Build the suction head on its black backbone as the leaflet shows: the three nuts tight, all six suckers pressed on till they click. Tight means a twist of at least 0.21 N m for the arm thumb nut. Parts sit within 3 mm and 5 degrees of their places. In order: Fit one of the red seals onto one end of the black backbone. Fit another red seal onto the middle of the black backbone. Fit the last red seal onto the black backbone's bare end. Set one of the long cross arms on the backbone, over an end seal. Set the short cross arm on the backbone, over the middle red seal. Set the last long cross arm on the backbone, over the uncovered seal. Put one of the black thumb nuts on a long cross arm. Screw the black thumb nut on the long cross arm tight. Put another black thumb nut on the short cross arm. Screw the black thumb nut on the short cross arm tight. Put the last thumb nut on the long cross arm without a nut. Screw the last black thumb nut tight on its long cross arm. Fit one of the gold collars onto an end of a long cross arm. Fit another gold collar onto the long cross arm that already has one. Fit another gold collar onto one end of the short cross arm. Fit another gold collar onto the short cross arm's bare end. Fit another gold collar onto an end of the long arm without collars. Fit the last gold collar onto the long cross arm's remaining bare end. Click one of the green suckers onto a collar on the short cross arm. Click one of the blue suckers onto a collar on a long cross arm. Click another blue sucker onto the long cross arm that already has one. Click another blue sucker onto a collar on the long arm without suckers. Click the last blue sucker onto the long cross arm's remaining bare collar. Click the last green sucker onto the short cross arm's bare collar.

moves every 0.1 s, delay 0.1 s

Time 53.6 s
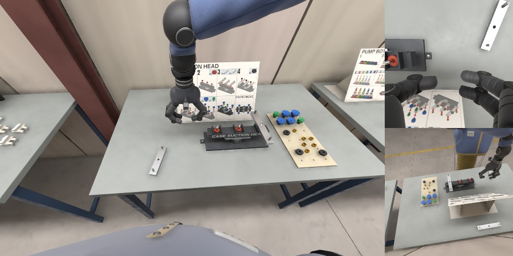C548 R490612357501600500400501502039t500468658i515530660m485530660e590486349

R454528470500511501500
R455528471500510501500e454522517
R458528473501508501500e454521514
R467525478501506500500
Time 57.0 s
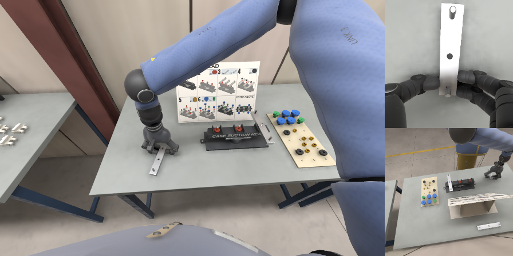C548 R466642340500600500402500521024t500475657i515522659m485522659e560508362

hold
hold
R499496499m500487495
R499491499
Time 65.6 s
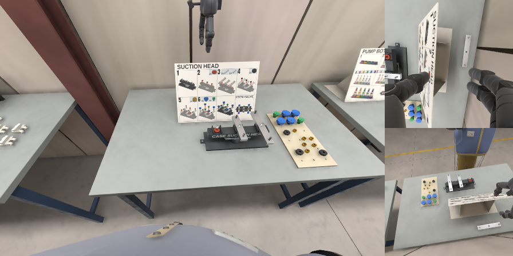C548 R514558441500600499493501600075t500450677i515548678m485548678e561469342

R486530529e466528518
R493546514e495525516
R499547503e513522515
R501536499
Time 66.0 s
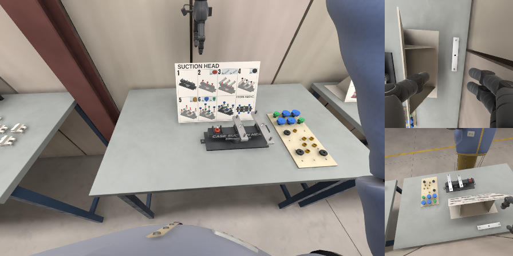C548 R510571452501600499493501600075t500450677i515548678m485548678e554478348

R501520498
hold
hold
hold
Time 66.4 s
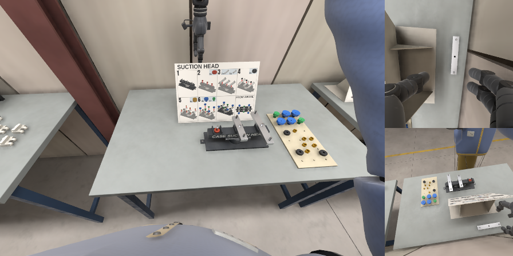C548 R510579452500600500493500600075t500450677i515548678m485548678e557480349

hold
R499500499
R499500499
R499500499
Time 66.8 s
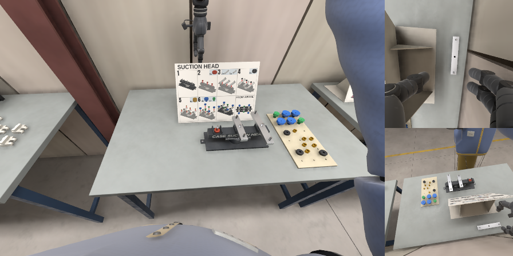C548 R510579452500600500493500600075t500450677i515548678m485548678e557480349

hold
hold
R499502499t500501500i500499500m500499500
R499514498t500503500i500498500m500498500
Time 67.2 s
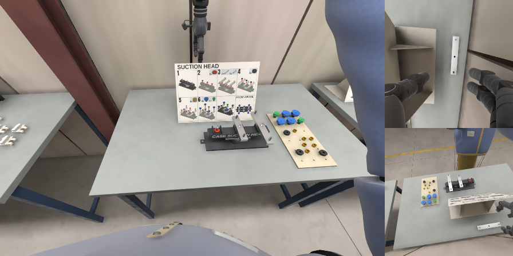C548 R510580452500600500493500600075t500450677i515548678m485548678e558481350

R499527498t500511499i500491499m500491499
R499537499t500504498i500498499m500498499
R498540500t500511498i500491499m500491499e505524512
R498541500t500497496i500501496m500501496e503525512
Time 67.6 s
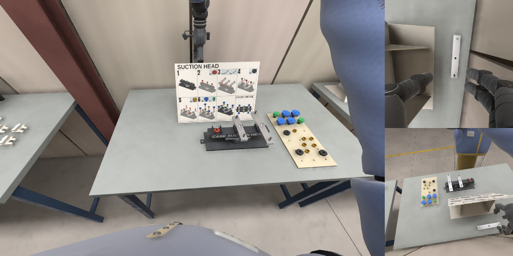C548 R510594452500600500493500600063t500458675i515543677m485543677e561488354

R497541500t500504499i500496499m500496499e505531514
R496540501t500495498i500503497m500503497e505537516
R495541503500499500500
R495542503t500496499
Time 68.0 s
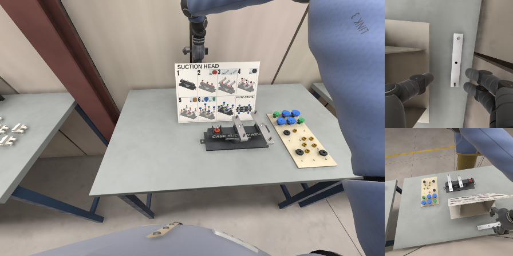C548 R508612453500600499492501600062t500457673i515542674m485542674e563500359

R495541502
R497534500
R498525500
R499513499
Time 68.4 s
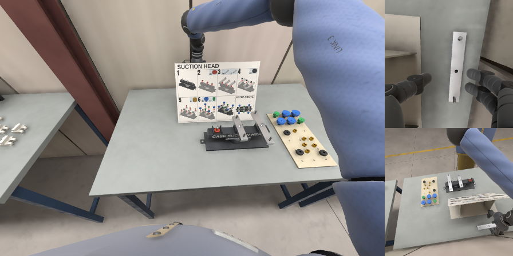C548 R507627454500600499492501600065t500455672i515543673m485543674e562510362

hold
hold
hold
hold
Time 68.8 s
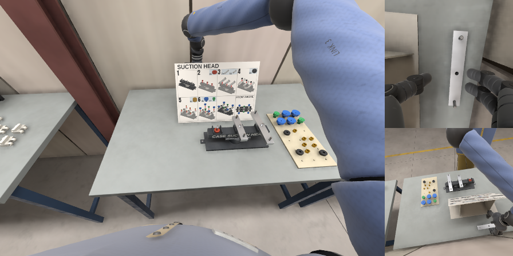C548 R507628454500600500492500600065t500455672i515543673m485543674e563511362

hold
R498498499
R498498499
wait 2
R500504501
R500509503
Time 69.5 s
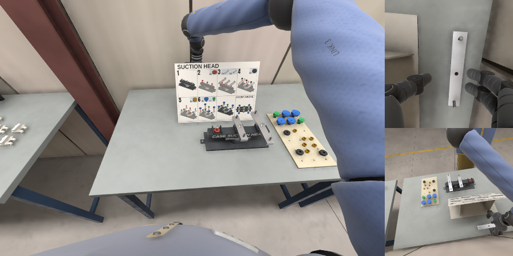C548 R507628454500600500492500600065t500455672i515543673m485543674e562512363

R499513502
R499514500
R500513499
R500511499
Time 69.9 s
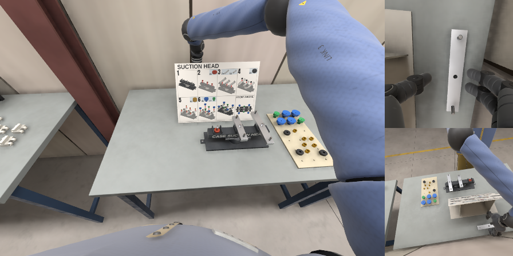C548 R507634455500600499492501600065t500455672i515543673m485543674e562516364

R499508499
R499505499
R499501497
R499500495
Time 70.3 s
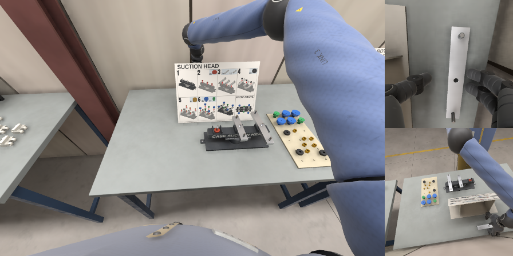C548 R507637455500600500492500600065t500455672i515543673m485543673e562518364

R500500493
R500499491500500500500
R500499490i500500501
R499500490
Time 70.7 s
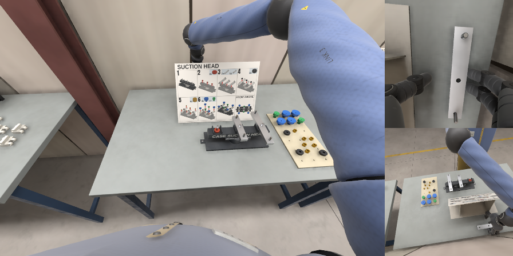C548 R508637453500600500492500600066t500456672i515544673m485544673e566516364

R499500490t500499500
R500500490
R500499493
R499497497t500503497i500498500m500495494
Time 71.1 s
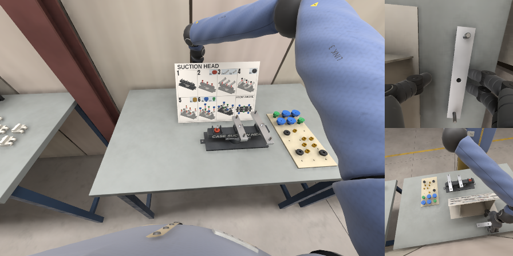C548 R508637450500600500492500600067t500455672i515545674m485544674e569515364

R500494501t500509491m500488487
R502491504t500512487m500490490
R507491506m500504504
R511493507t500505494
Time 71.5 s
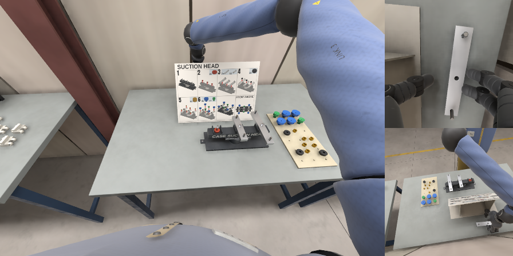C548 R509635451500600500492500600051t500465662i515543674m485533663e569515363

R515495507t500501503i500498499m500500498
R516496506t500499509i500492499m500489491e502501500
R515497504t500493507i500493489m500494490e502501500
R513497503t500497496i500490486m500498495e502504501
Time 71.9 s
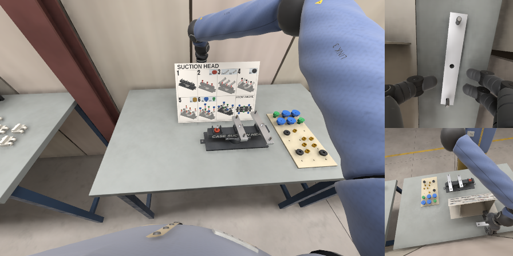C548 R515634454500600500492500600047t500467665i515539673m485533663e571514363

R510498502i500493489m500498499e502503500
R507499501i500499495
Rt500501498i500498499m500498500
Rt500502500
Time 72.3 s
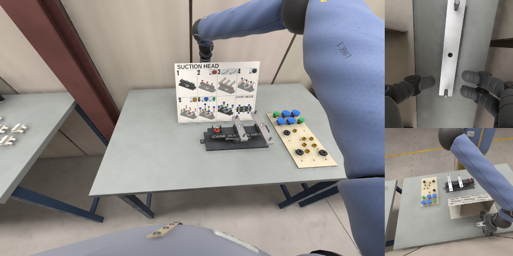C548 R519633455500600500492500600044t500464659i515532660m485531661e572513363

Rt500503500
Rt500503500
Rt500503499i500497499m500497499
R499503498500503500500t500502500i500501500m500499500
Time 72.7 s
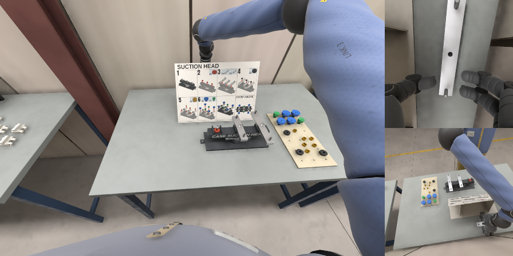C548 R519634455500600500492500600040t500467659i515530660m485530660e572513363

R499507498500506500500t500501500i500501500m500501500
R499512498500505500500m500501500
R499513499e499519505
R499512498e501521505
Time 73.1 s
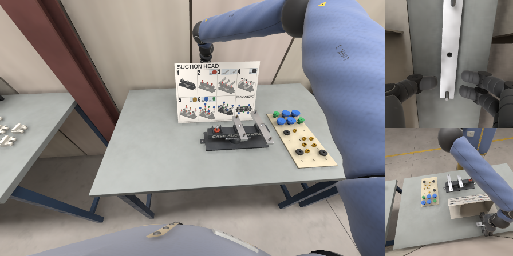C548 R519637455500600500498500600039t500469659i515530660m485530660e573518364

R499508499e500518504
R499506499e500513502
R499504499
hold
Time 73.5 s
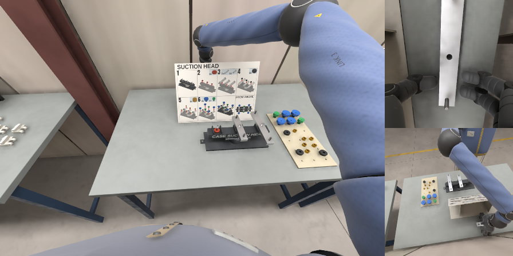C548 R519641455500600500498500600039t500469659i515530659m485530660e574522364

Rt500505500i500496501m500496501
hold
Rt500505500i500496501m500496501
Rt500498500i500495500m500495500
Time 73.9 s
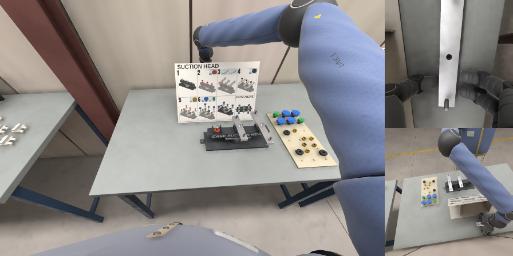C548 R519641455500600500498500600032t500472659i515527660m485527660e574522365

Ri500495500m500495500
Rm500495500
Ri500496501m500501501
Ri500496501
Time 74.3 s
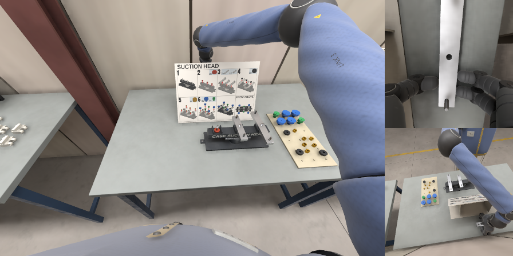C548 R519641455500600500498500600029t500471658i515522659m485522660e574522365

Ri500496501
Rt500507498i500497499m500495499
Rt500514495i500493496m500490496
Rt500519492i500489494m500485494
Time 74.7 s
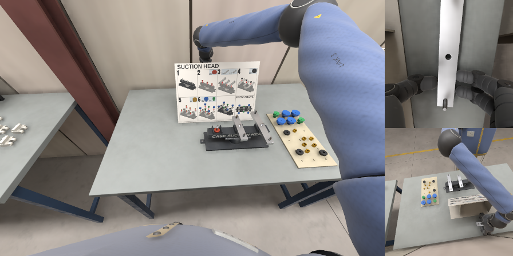C548 R519641455500600500498500600027t500472658i515520660m485522660e574522365

Ri500488494m500488494
Ri500486494m500486494
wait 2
R500497498
R500494498
